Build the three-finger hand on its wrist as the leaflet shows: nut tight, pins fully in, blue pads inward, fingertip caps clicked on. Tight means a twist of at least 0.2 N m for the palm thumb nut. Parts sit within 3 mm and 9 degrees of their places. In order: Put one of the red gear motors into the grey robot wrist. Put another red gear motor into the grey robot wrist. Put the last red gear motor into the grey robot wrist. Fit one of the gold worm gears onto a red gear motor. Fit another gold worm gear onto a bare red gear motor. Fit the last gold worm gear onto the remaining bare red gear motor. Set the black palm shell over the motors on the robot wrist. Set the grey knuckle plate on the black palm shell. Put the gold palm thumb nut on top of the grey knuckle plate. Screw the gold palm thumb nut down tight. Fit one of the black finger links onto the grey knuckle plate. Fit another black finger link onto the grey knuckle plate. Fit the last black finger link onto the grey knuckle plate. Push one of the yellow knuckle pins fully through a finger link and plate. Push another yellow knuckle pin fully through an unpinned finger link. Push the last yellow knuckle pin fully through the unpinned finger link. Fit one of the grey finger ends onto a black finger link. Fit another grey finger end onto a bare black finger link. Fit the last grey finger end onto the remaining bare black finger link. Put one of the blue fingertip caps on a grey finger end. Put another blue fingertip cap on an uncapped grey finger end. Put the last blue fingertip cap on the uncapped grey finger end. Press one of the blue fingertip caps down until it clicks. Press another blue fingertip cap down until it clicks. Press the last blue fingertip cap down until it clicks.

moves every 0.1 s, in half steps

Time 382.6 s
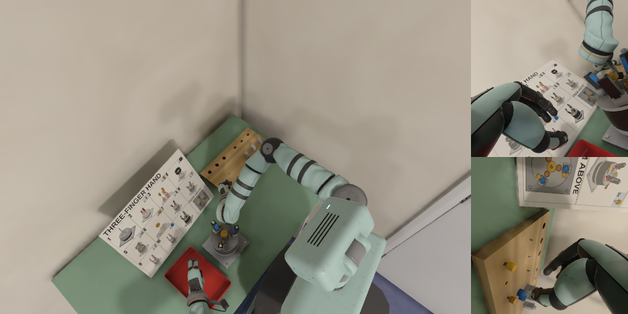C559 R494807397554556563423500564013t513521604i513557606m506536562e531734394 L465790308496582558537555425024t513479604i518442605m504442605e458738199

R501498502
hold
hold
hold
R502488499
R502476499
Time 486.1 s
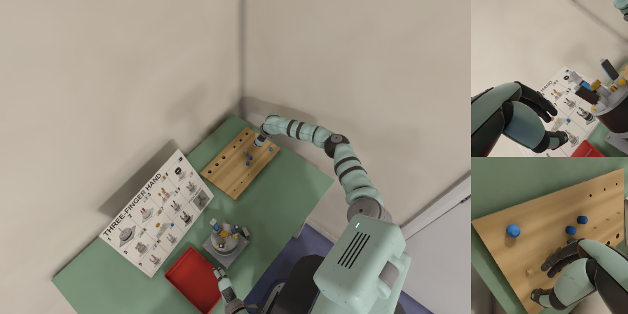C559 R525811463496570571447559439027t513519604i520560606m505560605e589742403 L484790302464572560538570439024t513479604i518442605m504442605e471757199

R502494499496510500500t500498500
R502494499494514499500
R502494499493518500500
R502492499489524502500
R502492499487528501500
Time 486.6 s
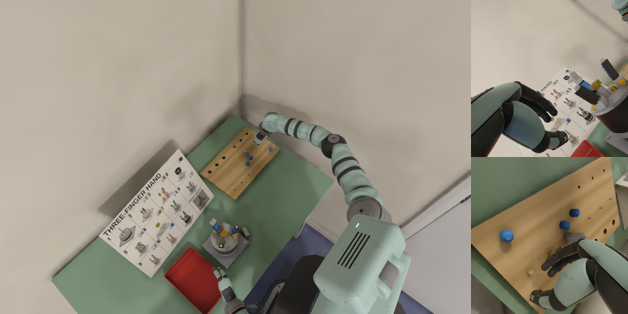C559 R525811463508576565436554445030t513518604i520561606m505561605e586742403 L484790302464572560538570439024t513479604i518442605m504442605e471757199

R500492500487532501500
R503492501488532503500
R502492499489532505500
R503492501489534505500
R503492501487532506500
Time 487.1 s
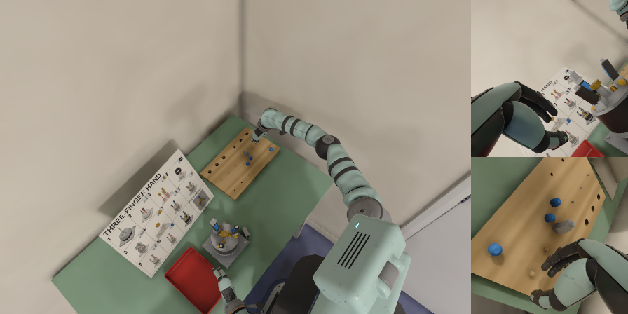C559 R526810464523584550420545461030t513518604i520561606m505561605e581742402 L484790302464572560538570439024t513479604i518442605m504442605e471757199

R501492502488532507500
R501492502488532507500
R503492501488532507500
R504492500491532508500
R504492500491532508500
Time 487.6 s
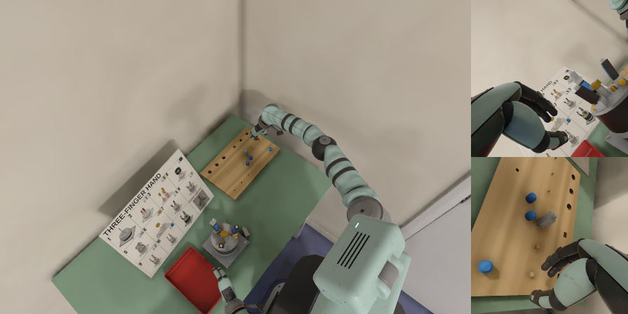C559 R527809464530590531408536484030t513518604i520561606m505561605e578742401 L484790302464572560538570439024t513479604i518442605m504442605e471757199

R506492501490532511500
R503494501491532512500e501494502
R504494500492532510500
R504492500493532511500
R504492500494532513500
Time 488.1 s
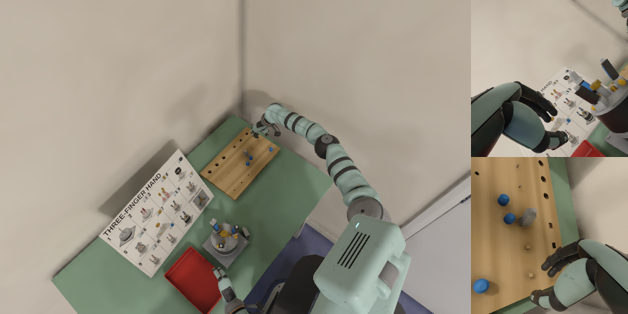C559 R527808464527595515404525512030t513518604i520561606m505561605e580741402 L484790302464572560538570439024t513479604i518442605m504442605e471757199

R504492500494532513500
R507492500496532512500
R506494499496532512500
R506494499497532514500
R504492500497532514500
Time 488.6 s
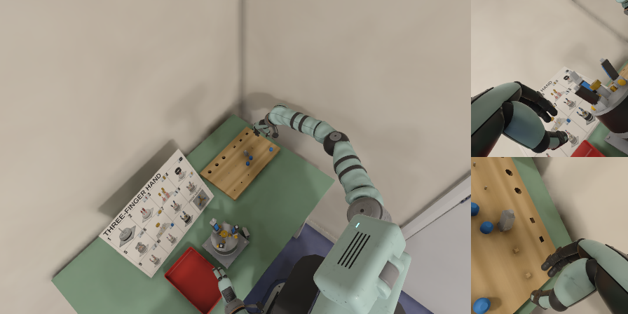C559 R528808465518598504410515540030t513518604i520561606m505561605e588739403 L484790302464572560538570439024t513479604i518442605m504442605e471757199

R504492500497532514500
R506492499500530514500
R506492499500530514500
R506494499501530513500
R506494499500526512500
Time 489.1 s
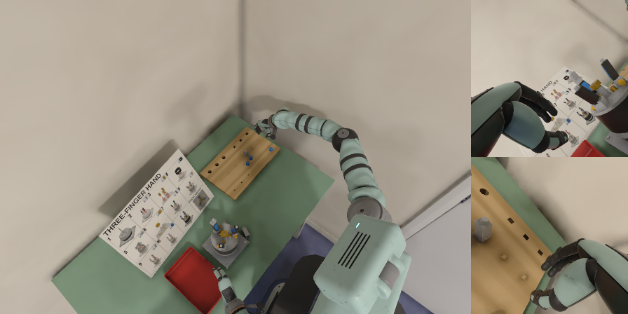C559 R529807465505600500424504565030t513518604i520561606m505561605e595735405 L484790302464572560538570439024t513479604i518442605m504442605e471757199

R503492498501520509500e506482501
R502494496501514506500
R503494498500510504500
R502496499501506502500
R502494499501504502500
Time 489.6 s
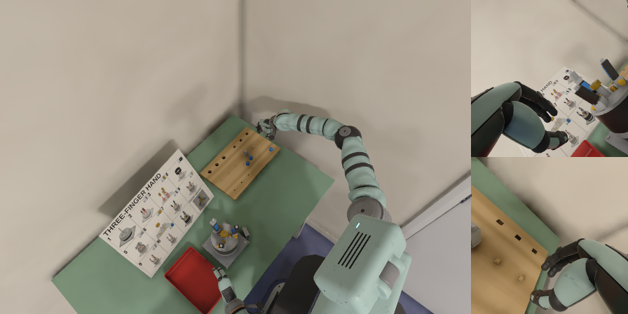C559 R529806465500600500432500573030t513518604i520561606m505561605e596732405 L484790302464572560538570439024t513479604i518442605m504442605e471757199

hold
hold
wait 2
R499490494t500501500i500499500m500499500
R494484490501498497500
R484484482500496493500
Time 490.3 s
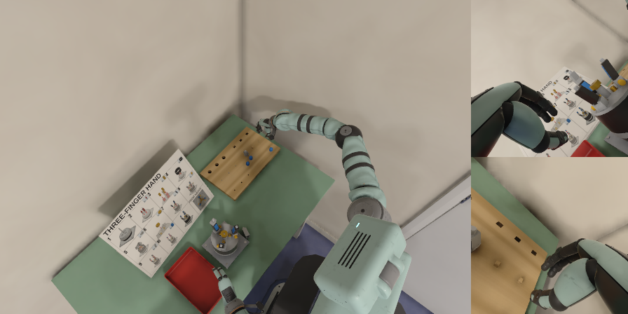C559 R528805464501600500432500573029t513519604i520560606m505560605e597731405 L484790302464572560538570439024t513479604i518442605m504442605e471757199

R474484474500494488500
R462486465500492481500
R454490456500490477500
R449492452501488476500
R445498449500488474500
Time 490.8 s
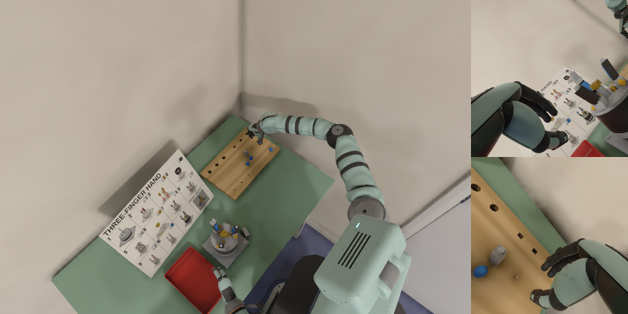C559 R518803455518598501427513567028t513519604i520560606m505560605e587730404 L484790302464572560538570439024t513479604i518442605m504442605e471757199

R449506452502488473500
R455514457502488477500
R468522468502492485500
R483526480502496492500
R495520492
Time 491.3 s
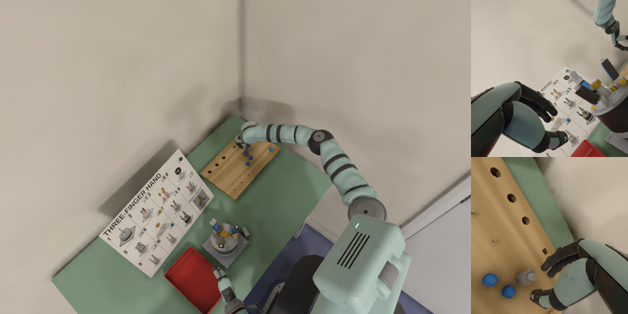C559 R508808446536593504425526561028t513519604i520560606m505560605e573734401 L484790302464572560538570439024t513479604i518442605m504442605e471757199

R501514497
R502508499
hold
R501498497
hold
hold
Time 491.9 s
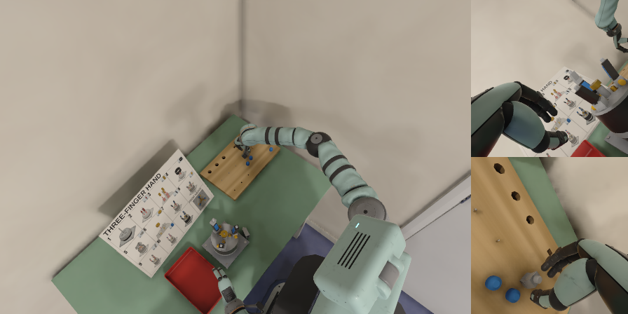C559 R507811445536593505425526561028t513519604i520560606m505560605e572735400 L484790302464572560538570439024t513479604i518442605m504442605e471757199

R503504498
R503512498
R502514496500498500500
R501514497t500502500i500498500m500498500
R502512499t500504499i500497499m500498499
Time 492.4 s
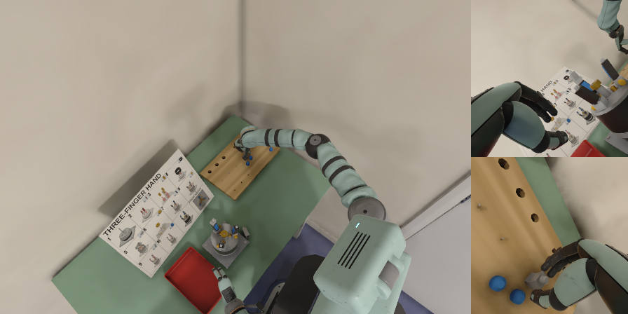C559 R507814445536593505424526560027t513519604i520559606m505559605e571738400 L484790302464572560538570439024t513479604i518442605m504442605e471757199

R502508499t500502500i500498500m500498500
Rt500503500i500498500m500498500
R502500496t500507499i500496499m500496499
Rt500501500i500499500m500499500
Rt500504499i500497499m500497499
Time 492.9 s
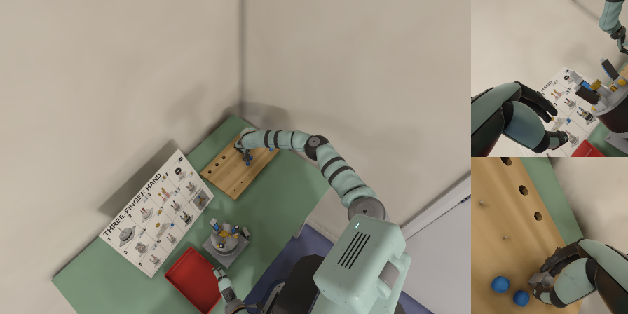C559 R508816445536593505424526560018t513525604i520555605m505555605e571739399 L484790302464572560538570439024t513479604i518442605m504442605e471757199

R502496499t501508498i499495499m500496499
Rt501511497i499493498m500494498
hold
hold
R502490499
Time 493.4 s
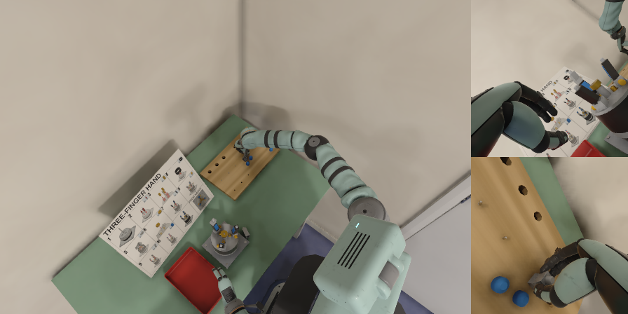C559 R508816445536593505424526560014t513527603i520554605m505553604e570739399 L484790302464572560538570439024t513479604i518442605m504442605e471757199

R502486499i499494499
R502480496
R501472494e500480504
R501466483500502500500
R498460466
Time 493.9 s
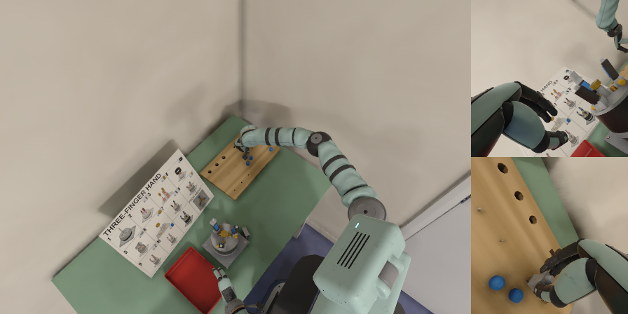C559 R507811444535593505425526560014t513527603i519554605m505553604e572734401 L484790302464572560538570439024t513479604i518442605m504442605e471757199

R495456447500506500500t501510497i500493498m500495499
R493454429499512498500
R492452415499514498500
R491452406498516501500
R492454404497516499500
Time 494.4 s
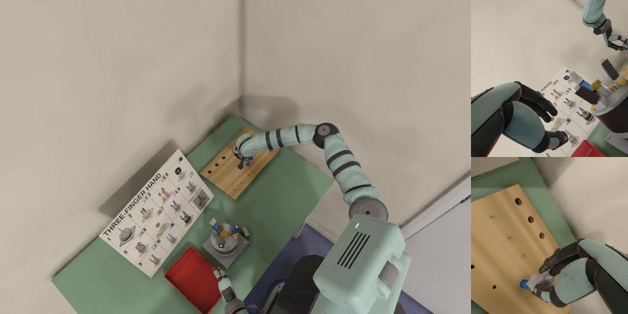C559 R505799424535594501431525568013t513527603i521553605m506553605e575724402 L484790302464572560538570439024t513479604i518442605m504442605e471757199

R491456402499518498500
R491456402499518498500e472466489
R490458400499518498500e464462484
R490460400499518498500
R490460400497518499500t501511497m499494498
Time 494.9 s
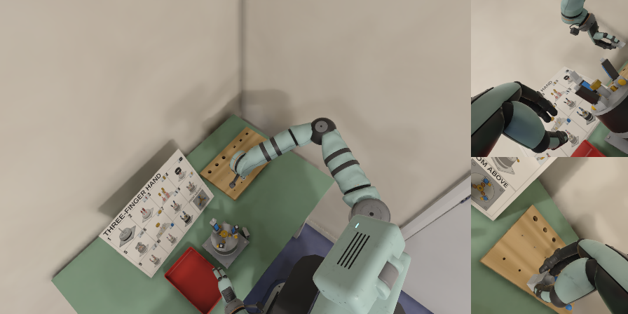C559 R502788397535594496443525578013t513527603i521553605m506553605e569714399 L484790302464572560538570439024t513479604i518442605m504442605e471757199

R490462400497520499500
R490462400499520498500
R490464400499518498500
R490466398499516498500
R490468398499516498500
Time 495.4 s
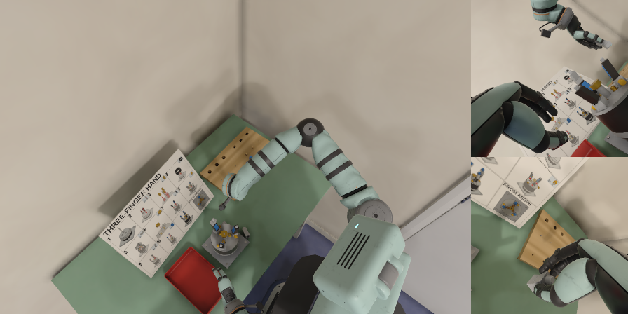C559 R499779370534593489458526587013t513527604i521553605m505553605e555704390 L484790302464572560538570439024t513479604i518442605m504442605e471757199

R490470400500516500500
R492476408500512500500
R495484420499508498500
R496498441
R497510462498502501500
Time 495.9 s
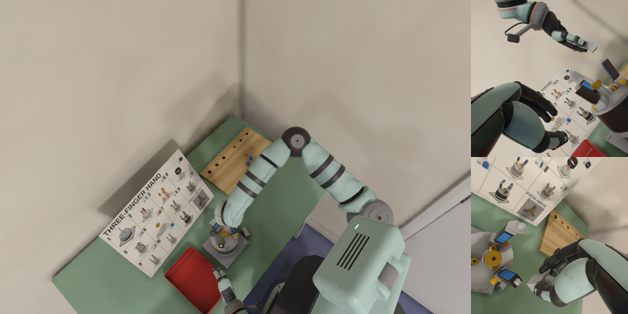C559 R497775346533593486467526591013t513527604i521553605m505553605e542697376 L484790302464572560538570439024t513479604i518442605m504442605e471757199

R501514483
R502514496
R503508501
R503504501
hold
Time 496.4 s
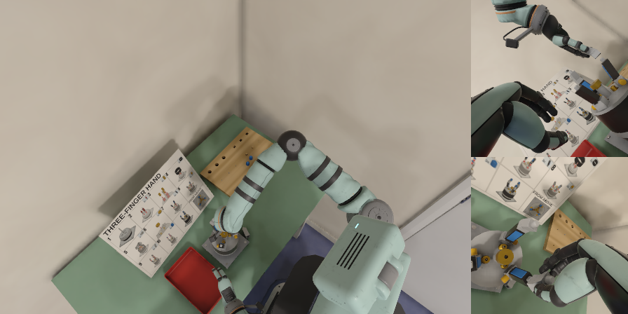C559 R496778344533593485467526591013t513527604i521553605m505553605e540699375 L484790302464572560538570439024t513479604i518442605m504442605e471757199

hold
hold
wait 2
R505498504
hold
hold
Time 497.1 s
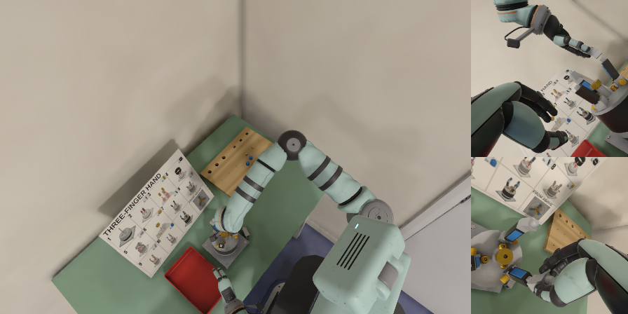C559 R497778344532593485467526591013t513527604i521553605m505553605e541699375 L484790302464572560538570439024t513479604i518442605m504442605e471757199

hold
R502500499508498505500
R503502498514494508500
R505502497512494509500
R502502496509498506500
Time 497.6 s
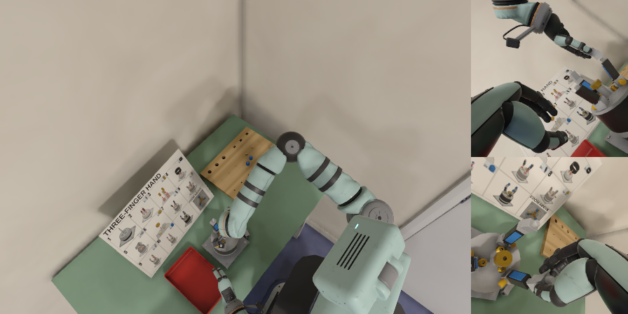C559 R497779344528596494463517591013t513527604i521553605m505553605e539698373 L484790302464572560538570439024t513479604i518442605m504442605e471757199

R503502498
R503502501t501510497i498493498m500494497
R503504501
R503502501
R503500501
